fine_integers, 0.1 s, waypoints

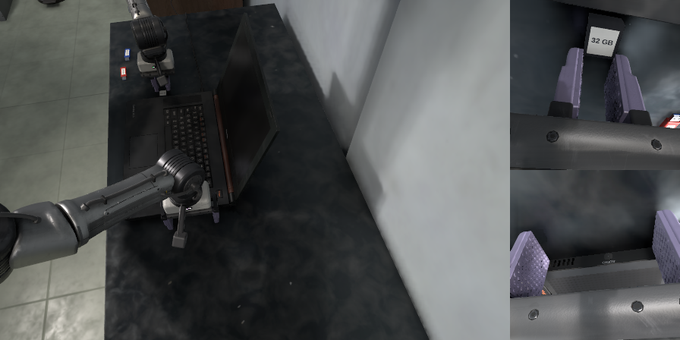R 531 -318 21, 0 0 -100, -100 -8 0, 94. L 433 137 23, 0 0 -100, -100 -8 0, 23. Base. Camera 639 -714 755, 5 57 -82, 100 -9 0
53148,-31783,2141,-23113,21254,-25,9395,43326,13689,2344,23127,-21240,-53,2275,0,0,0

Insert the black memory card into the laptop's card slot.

53191,-31661,2125,-23063,21288,-10,9400,43489,13275,2442,23129,-21241,-62,0,-2,10,0
